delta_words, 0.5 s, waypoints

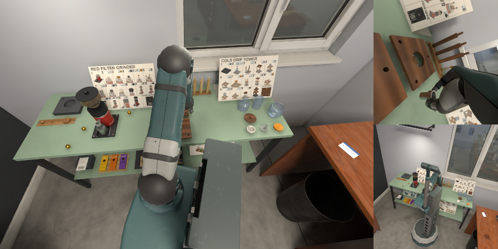R 27 769 677, 38 92 12, -30 0 95, 10, tips 15 29 124, 16 64 126, 7 44 66. Base. Head -77 54. Camera 861, 0 81 58, 100 0 0

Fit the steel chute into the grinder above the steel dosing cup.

R left 95 up 65 near 25 ccw 10 close 10t501511497i501490497m500501497 B499500500
